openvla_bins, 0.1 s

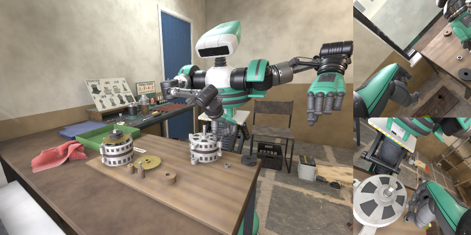R 178 95 672, 4 97 25, 78 -19 60, 2, tips 17 35 106, 18 59 108, 6 44 74, -10 40 66, -21 39 60. L 404 6 495, 5 97 25, 72 -21 66, 19, tips 15 -23 124, 15 -71 125, 6 -44 74, -10 -40 66, -21 -39 60. Base. Camera 371, -5 -97 -25

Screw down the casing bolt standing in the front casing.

128 128 128 128 129 128 6 128 126 127 128 126 127 128 128 128 128 128 128 128 128 128 128 128 128 128 128 128 51 128 128 128 128 128 128 128 128 128 128 128 128 128 128 128 128 128 128
